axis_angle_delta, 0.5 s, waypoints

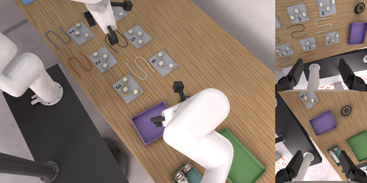R 377 -160 1093, -5 19 -98, 87 -48 -14, 89. L 383 243 1094, 10 -11 -99, -14 -99 9, 86. Camera 170 -252 1808, 22 31 -92, 83 -55 2

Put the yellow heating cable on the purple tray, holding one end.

right position: -1.7 -6.2 0.0; rotation: -0.61 0.75 0.24 0.1
left position: 1.9 -7.5 -8.1; rotation: -0.10 -0.32 -0.94 21.7; gripper: 5.9
